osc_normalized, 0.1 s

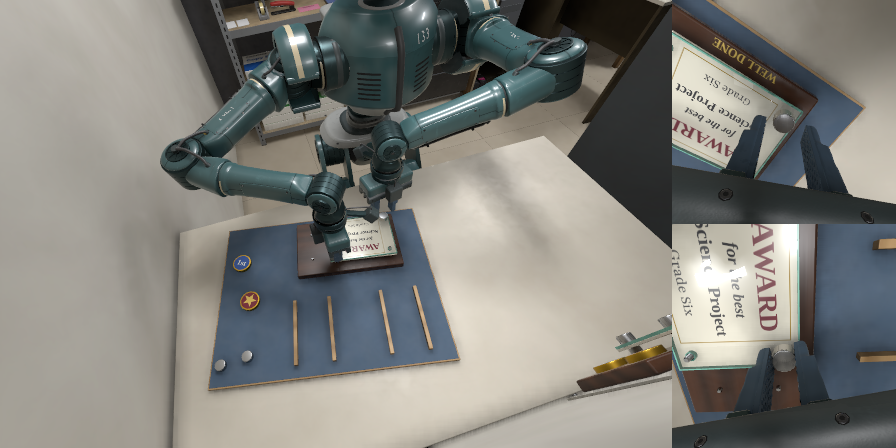R 389 -240 66, 0 0 -100, 100 0 0, 21. L 325 -96 91, 0 0 -100, -15 99 0, 35. Base. Camera 757 -296 685, -58 10 -81, 28 96 -8

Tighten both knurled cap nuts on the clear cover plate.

[0.000, 0.000, 0.000, 0.000, 0.000, 0.000, 1.00, 0.001, -0.002, -0.032, 0.000, 0.000, 0.000, 0.36, 0.000, 0.000, 0.000]
